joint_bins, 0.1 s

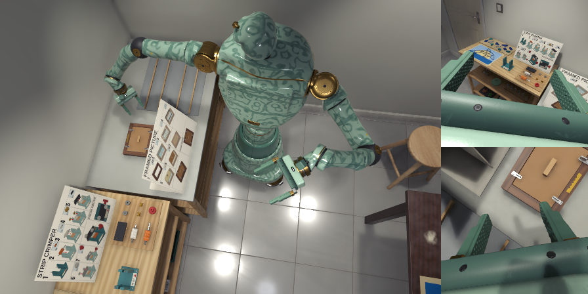R joints 16 89 -80 54 -27 72 -155, 193 -655 152, 27 43 -86, 83 -56 -1, 70. L joints 61 52 -32 123 -124 58 -8, 494 137 609, 67 -72 -19, -74 -65 -14, 110. Torso joints 481. Base. Camera 740 141 1659, -30 -17 -94, -32 94 -7

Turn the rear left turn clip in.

done
